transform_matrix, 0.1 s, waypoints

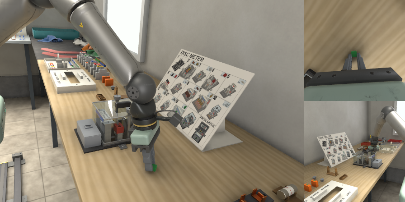R 506 -413 15, 14 -15 -98, -71 -70 0, 15. Base. Camera 229 -834 414, 49 79 -38, 87 -49 10
matrix: 0.686 -0.713 0.143 0.506 -0.697 -0.701 -0.150 -0.413 0.207 0.003 -0.978 0.015; gripper: 0.015
base: 0.000 0.000 0.000

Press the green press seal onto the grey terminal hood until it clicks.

matrix: 0.692 -0.708 0.139 0.506 -0.692 -0.706 -0.148 -0.413 0.203 0.006 -0.979 0.015; gripper: 0.008
